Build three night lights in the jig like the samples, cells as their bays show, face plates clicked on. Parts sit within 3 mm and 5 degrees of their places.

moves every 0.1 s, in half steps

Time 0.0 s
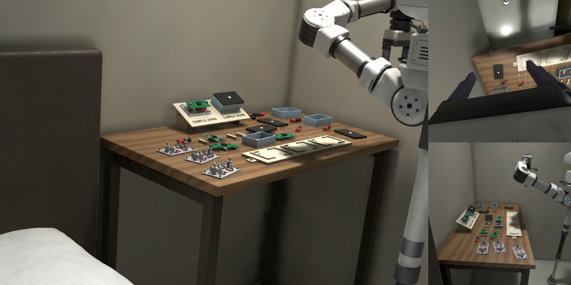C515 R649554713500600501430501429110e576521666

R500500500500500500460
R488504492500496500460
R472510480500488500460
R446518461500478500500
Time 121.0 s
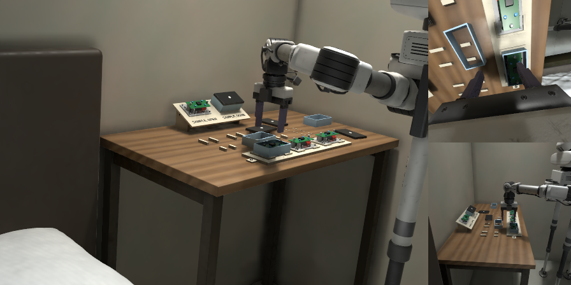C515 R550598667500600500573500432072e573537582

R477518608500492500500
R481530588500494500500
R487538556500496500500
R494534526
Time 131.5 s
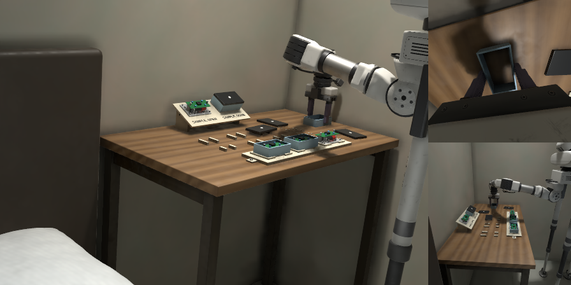C515 R606613777500600500571500430057e571542694

hold
hold
R500496500
R500478498500500500496
R500456492
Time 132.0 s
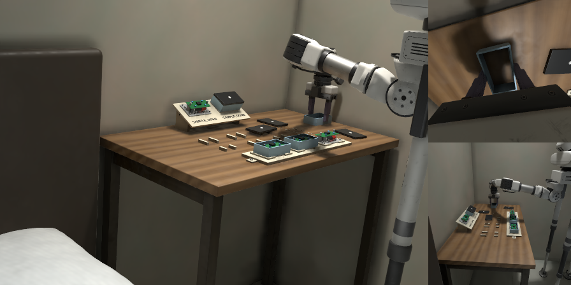C515 R606610776500600500571500430057e571541694

R496438464
R495436432500502500500
R493450402
R493468388
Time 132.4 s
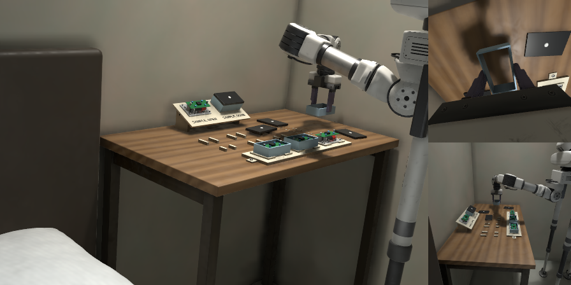C515 R605599762500600500570501429057e566533684

R491482382
R493490382
R493494380e461506400
R493496380e461526398
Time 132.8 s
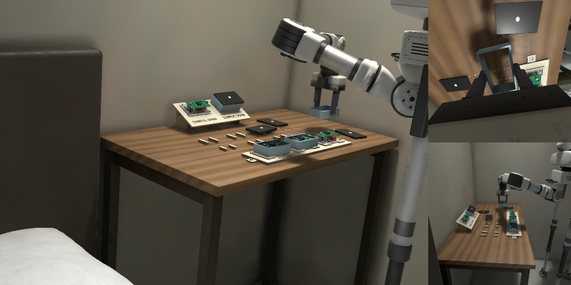C515 R604597738500600500570500429057e558529664

R491496380500500500500e469522392
R491496380e481506388
R491496382
R493500390
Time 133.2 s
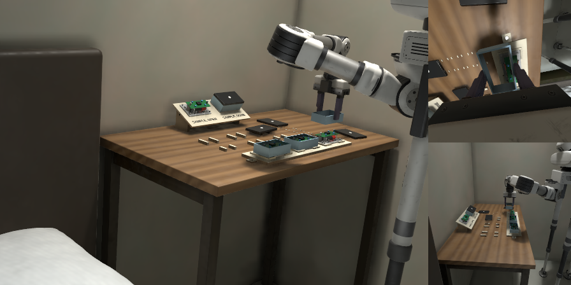C515 R602596715500600501570501429057e554532641

R495510418
R499516450
R498514478
hold
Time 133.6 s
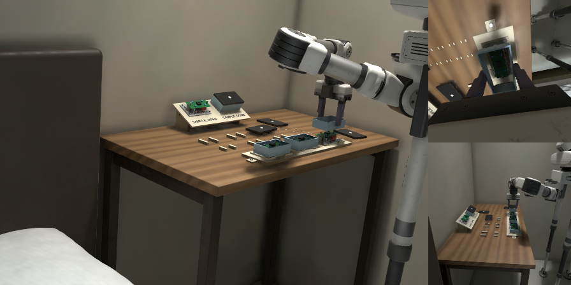C515 R602598705500600500570500429057e554533629

R500500500
hold
hold
R500510500
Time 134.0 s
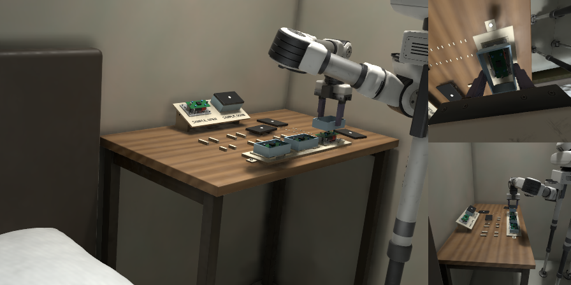C515 R602598705500600500570500429057e554533629

R502522500
R502528500
R502526502
R500524502
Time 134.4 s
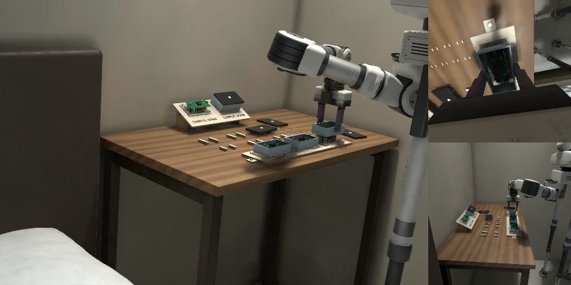C515 R602604705500600500570500429057e553535630

R500524500500498500500
R500524500
R500524500
R500518500
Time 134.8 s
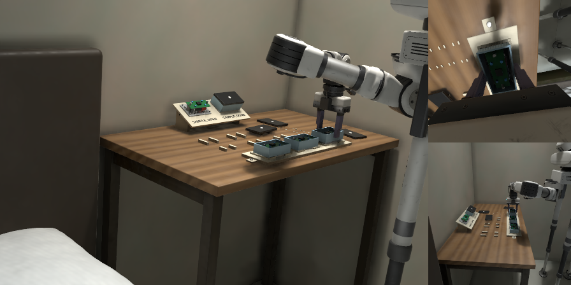C515 R602609705500600500571500430057e553537631

R500512500
R500506500
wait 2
R500502500500500500515
hold
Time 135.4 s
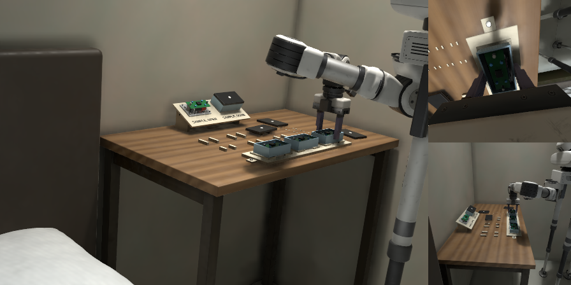C515 R602609705500600500571499430057e552538631

hold
hold
hold
hold
R500490500
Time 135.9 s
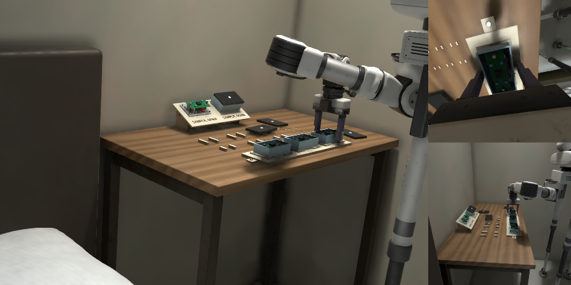C515 R602610705500600500571499430072e552538631

R500470500
R510454514500494502500
R528450538500480502500
R545458563500458500500
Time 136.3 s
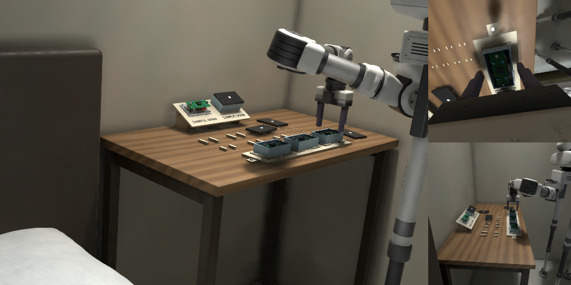C515 R604602709499600500575500434072e553533635

R555472579500436500500e511478608
R559486585500424500500e513500618
R561496587500418500500e521500618
R561504587500418500500e531494614
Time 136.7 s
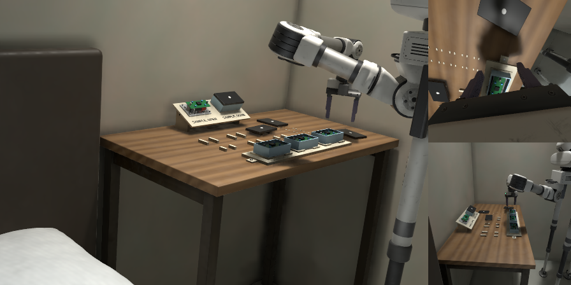C515 R616598725500600499597500477072e556530658

R561510587500418500500e531512610
R557524581500418502500e533520602
R551542573502420502500
R539550552502432502500
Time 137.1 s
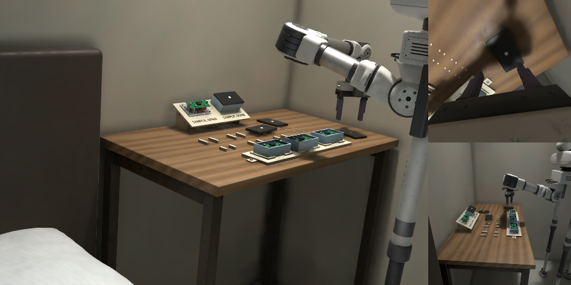C515 R627603742500600499595501532072e564532679

R522548530502448500500
R508534512502468500500
R502516504502486500500
R500504498500496500500
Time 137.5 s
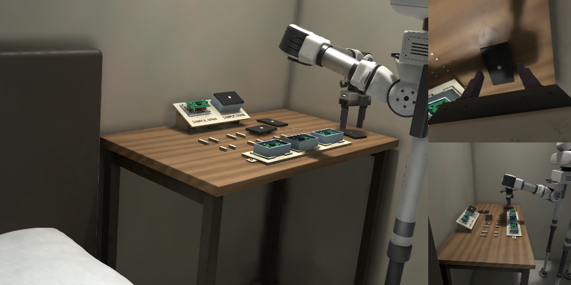C515 R630610746500600500583500555072e566534684

hold
hold
R500510498
R500520498
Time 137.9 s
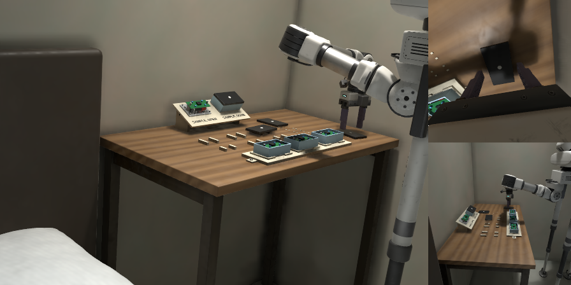C515 R630610745500600500583500556072e566534684

R500526498
R500522500
R500516500
R500510500
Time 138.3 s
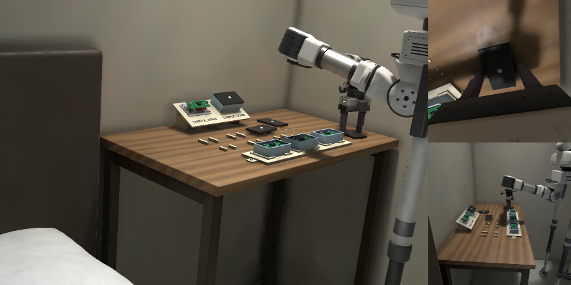C515 R630615745500600500583500556072e566536685

hold
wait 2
R498500500500500500460
R498500500500500500460
R500500500500500500460
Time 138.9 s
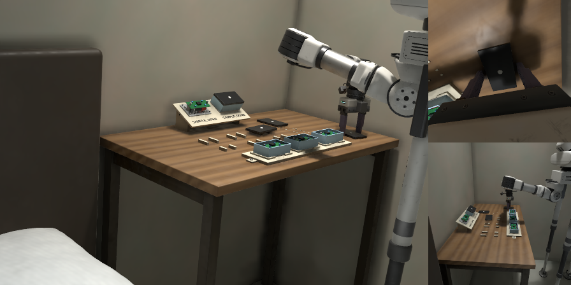C515 R630616745500600500583500556072e566536685

hold
R500500500500500500460
R500500500500500500490
R498488498500508500490
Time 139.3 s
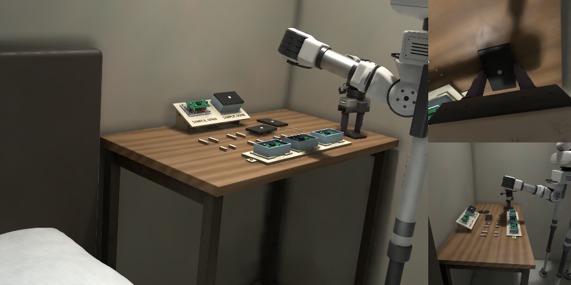C515 R630616745500600500583500556058e566536685

R496468492500522500490
R482448476500544500500
R465438452500564498500
R447446429500578498500
